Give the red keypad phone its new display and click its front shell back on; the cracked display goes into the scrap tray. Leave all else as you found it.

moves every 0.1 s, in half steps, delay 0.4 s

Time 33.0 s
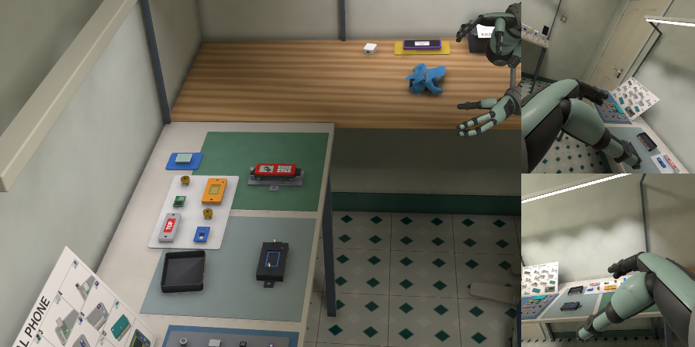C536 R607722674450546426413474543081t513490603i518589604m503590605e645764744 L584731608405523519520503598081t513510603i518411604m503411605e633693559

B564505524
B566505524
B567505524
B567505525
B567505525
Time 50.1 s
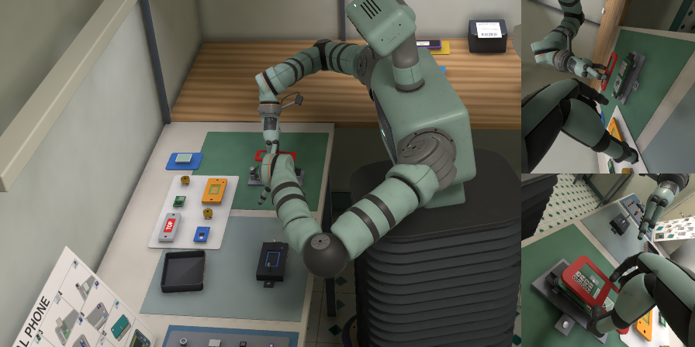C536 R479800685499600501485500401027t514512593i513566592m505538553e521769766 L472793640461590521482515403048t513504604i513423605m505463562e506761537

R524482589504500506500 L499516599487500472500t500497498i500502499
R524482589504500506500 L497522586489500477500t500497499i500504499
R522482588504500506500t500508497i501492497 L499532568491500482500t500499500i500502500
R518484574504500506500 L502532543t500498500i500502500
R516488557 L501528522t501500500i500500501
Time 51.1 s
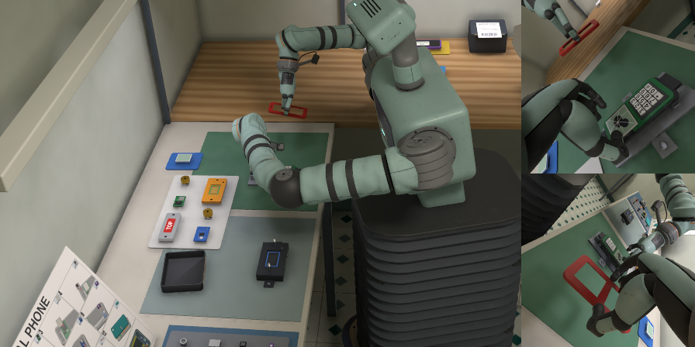C536 R490792730488599505484503401027t514513591i513567592m505538553e562762776 L472806683500600500485500401025t513487590i513435592m505463562e490759590

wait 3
R503496499 L503494497
hold
hold
L503496497
hold
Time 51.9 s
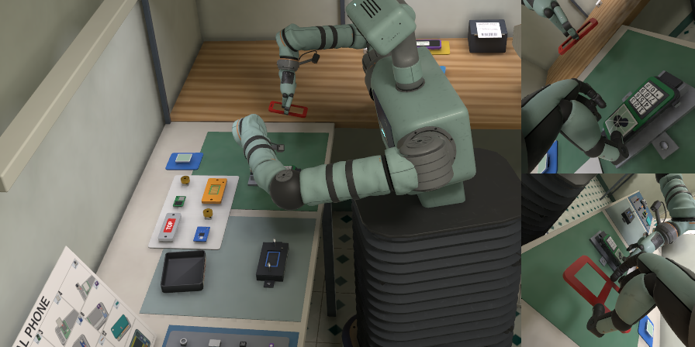C536 R490792731487599506484504401027t514513591i513567592m505538553e563762776 L472807683500600500485500401026t513487590i513434591m505463562e490759591

L503498499
L503512499503502499500
L503526497507502498500
L503526497
L503518499
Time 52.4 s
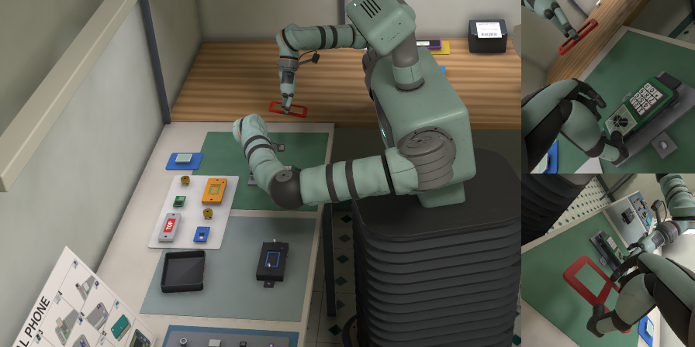C536 R490792731487599506484504401027t514513591i513567592m505538553e563762776 L472806682500600500485500401026t513487590i513434591m505463562e490759590

L503508499
L503502499500502500500
hold
Lt501501500
Lt501499500i500502500
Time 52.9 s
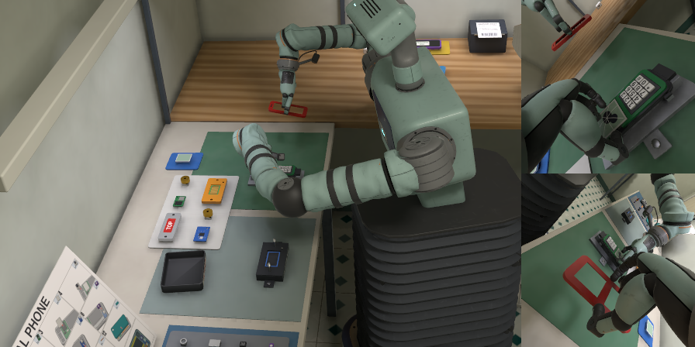C536 R490792730487599506484504401027t514513591i513567592m505538553e563762776 L473812682501600503484504401026t513487590i513434591m505463562e491764590

Lt501496500i500505500
hold
L503500499i500503500
Li500499500
Lt500501500i500502499
Rt498506498 Lt500499500i501505499m500500499
Lm500500497
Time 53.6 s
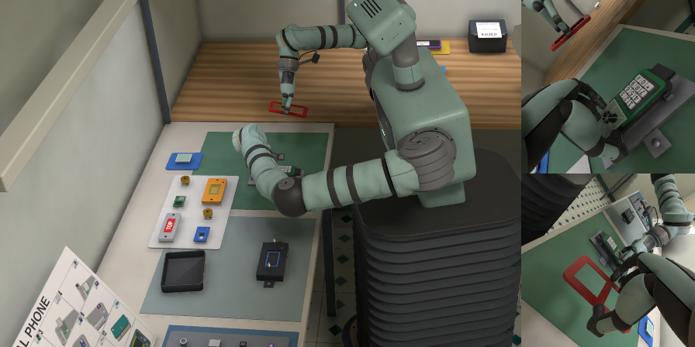C536 R490792731487599506484504401027t514513591i513567592m505538553e563762776 L473812682501600503483503401022t513485590i513437592m505463562e491764590

Lt500498500
Lm500500497
hold
Lt500498500
hold
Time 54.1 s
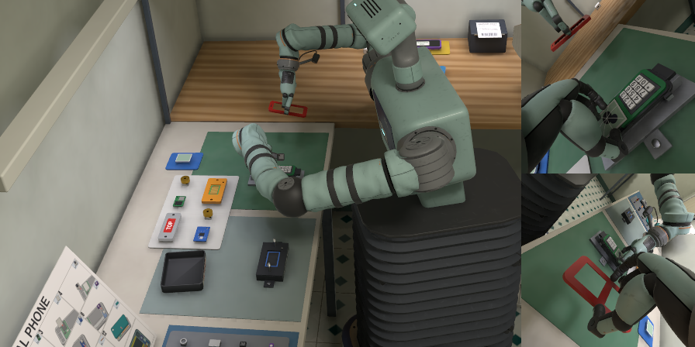C536 R490792731487599506484504401027t513513591i513567592m505538553e563762776 L473812683501600503483503401021t513484590i514438591m505463561e491764590

L503498497t500497500i500505499m500500499
L503494497
L503490499
L503486499t501494498i501507498m500500498
L503482497
L503480497t501493498i501508498m500500498
L503478499t500492498i501509497
L501478498
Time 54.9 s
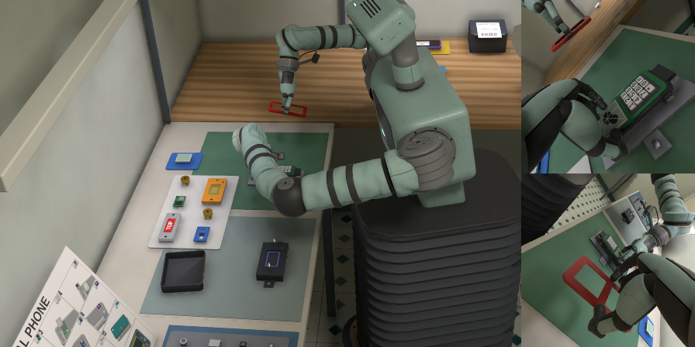C536 R490792731487599505484504401027t513513591i513567592m505538553e563762776 L473811682501600503483503401021t513484591i514438591m505463558e491764590

L501482498t500491498i502510496m500499498
L503488499
hold
hold
R498520495496500492500 L493484478509496510500
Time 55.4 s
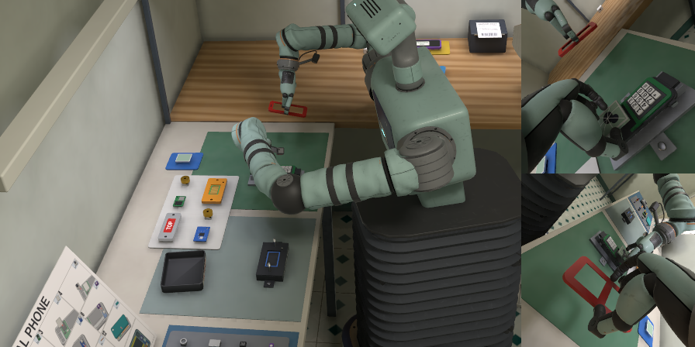C536 R490792731487599506484504401027t513513591i513567592m505538553e563762776 L473807682501600503483504401020t514483590i514438592m505463555e490761589

R492546493493500485500 L483470458519490519500
R487564489490502481500 L473464438520486522500
R487574489488502479500e467532492 L466464422520484522500
R492568493493500485500e474536491 L462476415518482521500
R499556497498500495500e489534490 L460486414517482523500
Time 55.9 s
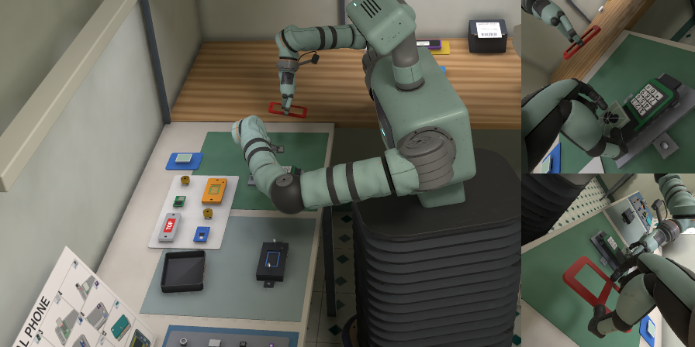C536 R490795730490599504485503401027t513513591i513567592m505538553e562762776 L472804681498600506484506401020t514483590i514438592m505462554e490761586

R503542499498500499500e497530490 L460494414515482524500
R503528499500500500500e498522493 L460498414515480524500
R503516499 L460500414514480526500
R501506498 L458500413510480525500
Rt500506499 L458500415505480515500
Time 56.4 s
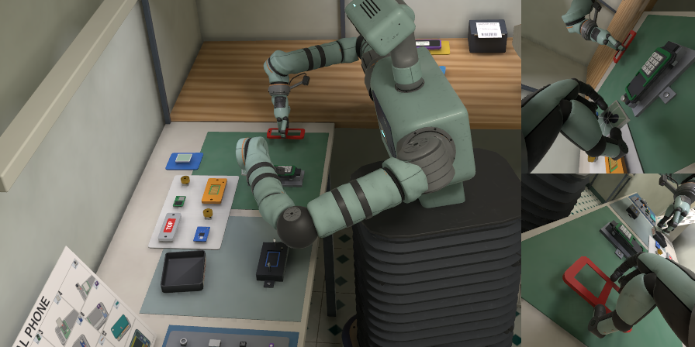C536 R487813729505600496484497401027t513513591i513567592m505538553e556770774 L461797661475594522497522403020t514483590i514438592m505462554e494764560

L457498417499480502500
L455496416493480489500
L453496416490480480500
L453496418490480473500
R503498499 L451496417491480471500
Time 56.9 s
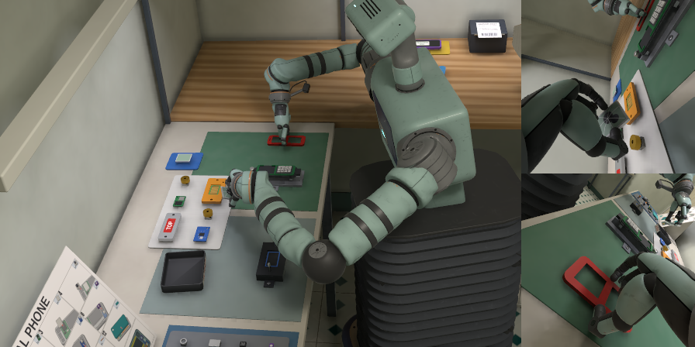C536 R487818728505600496484497401027t512513591i513567592m505538553e556773773 L448797638451584525509533406020t514483590i514438592m505462554e506770541

L453500418491480471500
L453508416494480470500
L456522421494482470500
L458532428495484471500
L466536441495486471500
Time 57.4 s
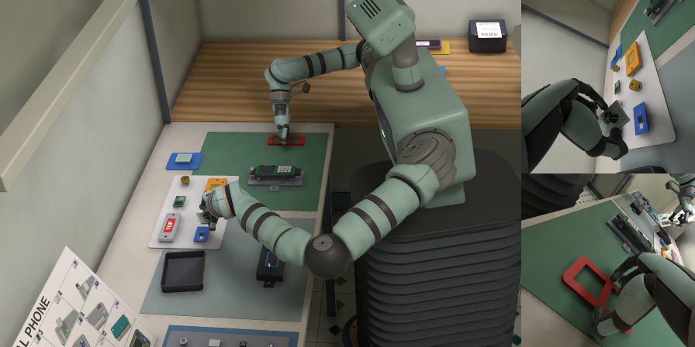C536 R487818728505600496484497401027t512512591i513566592m505538553e556773773 L434798614465593510532522408020t514483590i514438592m505462554e507760536

L475534457497490473500
L488518479497494484500
L500504494
hold
Rt501508499i501492497 L503496499
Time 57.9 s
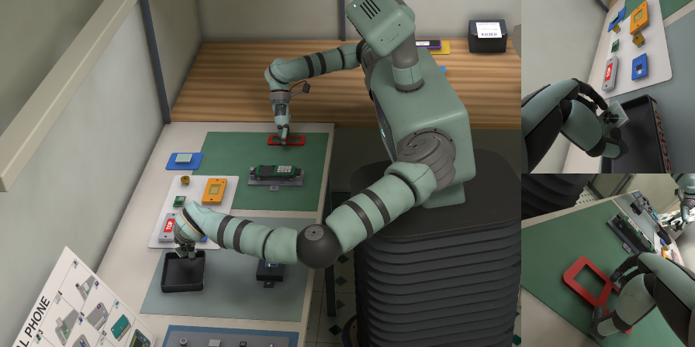C536 R487818728505600496484497401027t512512591i513566592m505538553e556773773 L423805594493600501550505414020t514483590i514438592m505462554e502758542

hold
hold
hold
hold
hold
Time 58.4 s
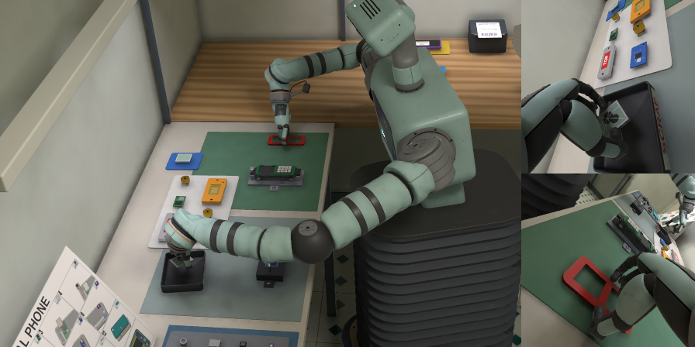C536 R487818728505600496484497401028t512512591i513566592m505538553e556773773 L421808591500600500553500415020t514483590i514438592m505462554e500758545

L504498501
hold
hold
hold
L502518494
L503538492
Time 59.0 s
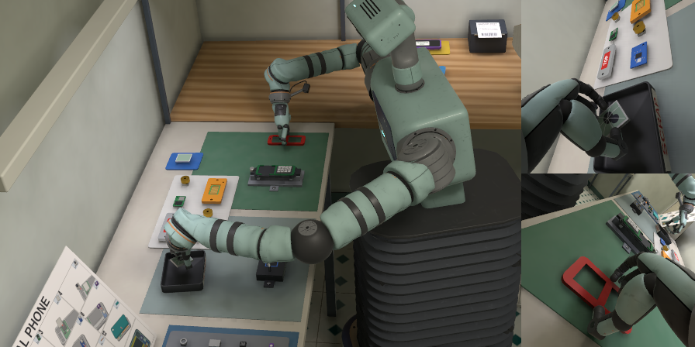C536 R487818728505600496484497401028t512512591i513566591m505538553e556773773 L421808591500600500553500415020t514483590i514438592m505462554e500758545

L504538495
L503528499
L503520499
L502512501
L502506501
hold
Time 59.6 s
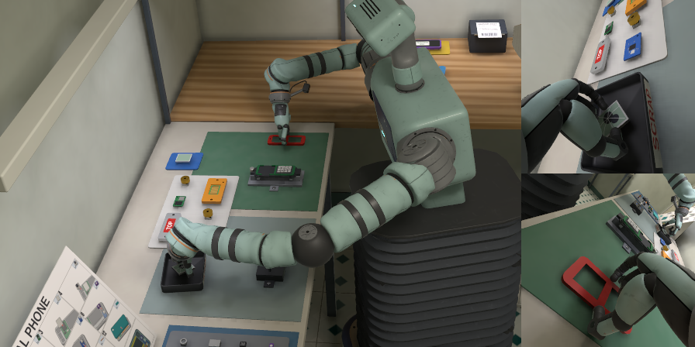C536 R487818728505600496484497401028t513511591i513566591m505538553e556773773 L421814591500600500553500415020t514483590i514438592m505462554e500762546

Rt502508499
hold
hold
Rt501504499i501496499 Lt500495499i501505499
Rt499500500i500500501 Lt500499500i500501500
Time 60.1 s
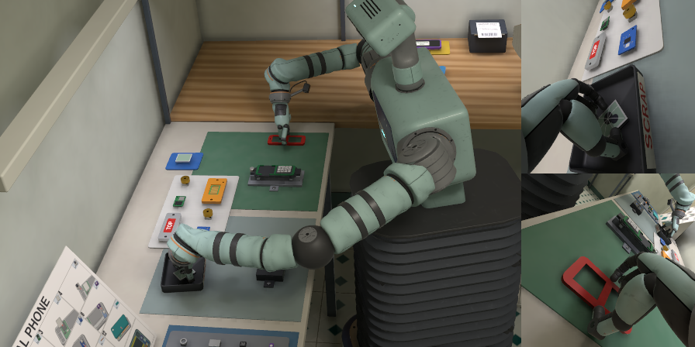C536 R487818728505600496484497401028t513511591i513566591m505538553e556773773 L421818591500600500553500415020t514483590i514439591m505462554e500764547

Rt499499500i500501500 Lt500501500i500499500
Rt498498500i499502500 Lt500502500i500498500
Rt499497501i499503500 Lt500503500i500497500
Rt500496502i500504501 Lt499503500i500497500
Rt501497501m500499504 Lt499506500i499494500m500501503
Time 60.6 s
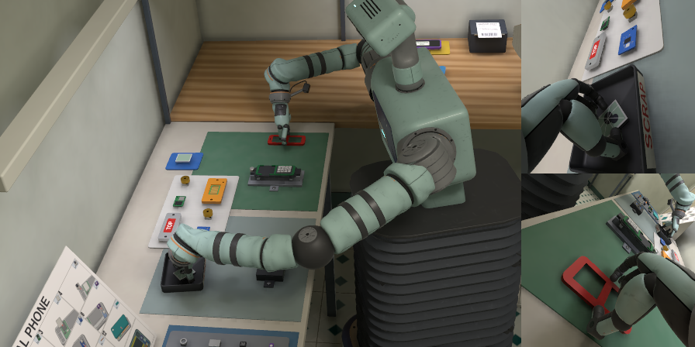C536 R487818728505600496484497401028t513511591i513566592m505538553e556773773 L421818591500600500553500415021t514483591i514438591m505462554e500764547

Rt501499500i500502501m500498506 Lt498504500m500500505
Rm500499506 Lt500503500m500500505
Rm500500505 Lt500501500m500500505
R503496499m500501504 L503496499m500501504
R503494499m500500503 L503494499
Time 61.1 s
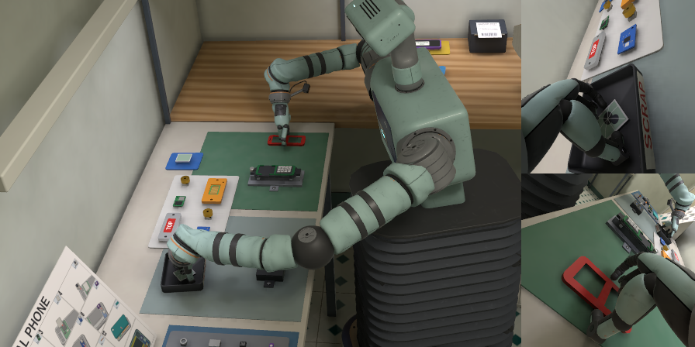C536 R487819728505600496484497401034t512507593i513570593m505537554e556773773 L421818591500600500553500415028t513489591i514433591m505463555e500764547

R503486499 L503486499m500500502
R503476499 L504476499
R503466499 L504466499
R503454499 L503452499
R493450495502500507500 L506450496501500504500e503472484
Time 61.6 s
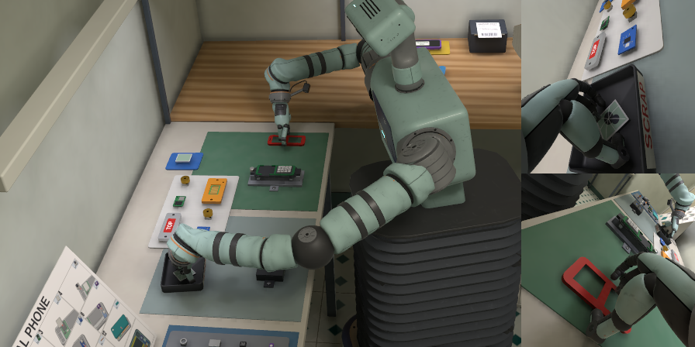C536 R487818728505600496484497401034t513507592i513571593m505537562e556773773 L421818591500600500553500415031t513490591i513431591m505464562e500764547

R474454491507500522500 L514456496502500511500
R452460485510500531500 L523456495502500520500
R433460479511500536500 L530450494501500526500
R419466476508500537500 L534444493502500530500
R411480475506500538500e446542479 L534444493502500530500
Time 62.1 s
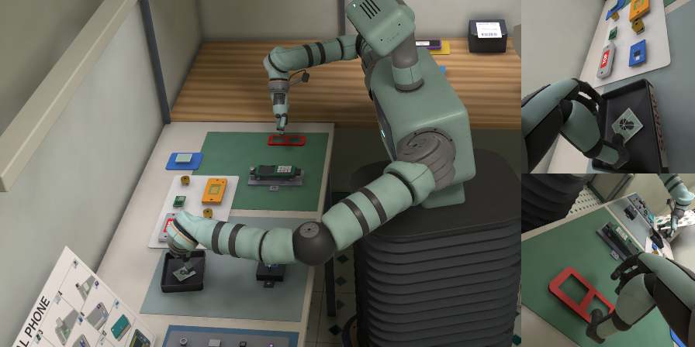C536 R485808728500600498484498401033t513507592i513571593m505536562e555768775 L422807590497600500553502415031t513490591i513431591m505463562e501759544

R409490476504500537500e442552471 L531448496501502528500
R409494476501500532500e437546467 L527458497503502522500
R405498475500500519500e423532465 L518470498503500516500
R402498476497500501500e403510462 L509486499
R400498476496500486500e389494454
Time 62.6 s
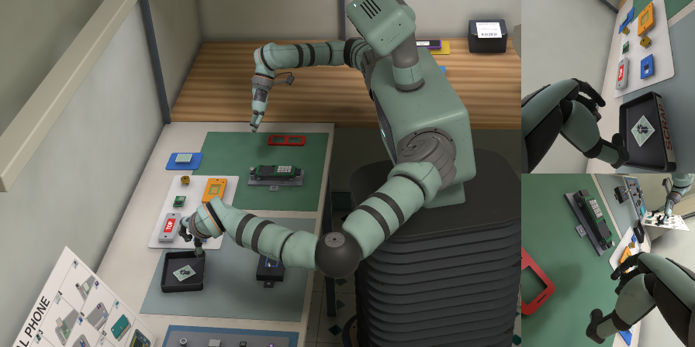C536 R463800723468594506484501401033t513507592i513571593m505536562e545772772 L429794589471596501551516415031t513490591i513431591m505463562e512754529

R400498477495500477500e382484444
R400502477495500473500e381478428
R402508476497502471500e381474411
R412512478497502471500
R428516481497500471500
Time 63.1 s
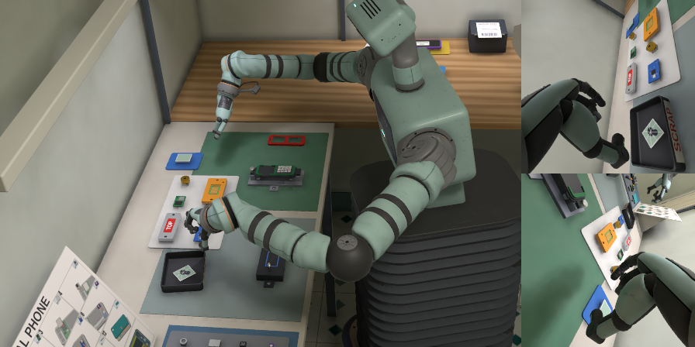C536 R435800717465594504485499401033t513507592i513571593m505536562e521777763 L431789589462593502549522416031t513490591i513431591m505463562e517752524

R456512487500500477500
R484504492
R501498498
hold
hold
